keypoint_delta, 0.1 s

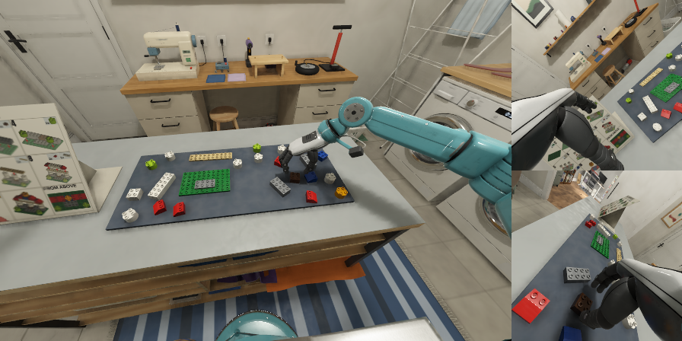R 131 396 373, 0 100 0, -99 0 13, 45, tips 15 17 124, 24 77 125, 7 77 125. L -439 83 167, 0 100 0, 12 0 -99, 96, tips 15 12 123, 21 -106 124, 4 -106 125. Base. Head -7 47. Camera 1316, 0 73 68, 100 0 0

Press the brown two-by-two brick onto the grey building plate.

R501501500505499499496499500t500500500i500500500m500500500 L500500500 E501500
